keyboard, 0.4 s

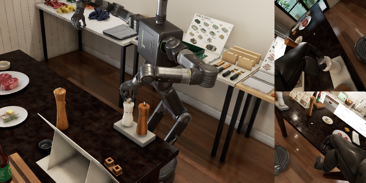R -333 754 2018, 23 97 -11, -41 0 -91, 15, tips 17 26 107, 18 68 107, 6 44 74, -10 40 66, -21 39 60. L 14 857 1325, 0 100 0, 82 0 -58, 14, tips 21 -32 124, 23 -62 126, 5 -61 124, -10 -41 57, -22 -41 52. Base. Camera 1056, 3 52 85, 100 -7 0

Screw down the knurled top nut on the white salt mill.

L> e10 x14 thumb -2 0 0
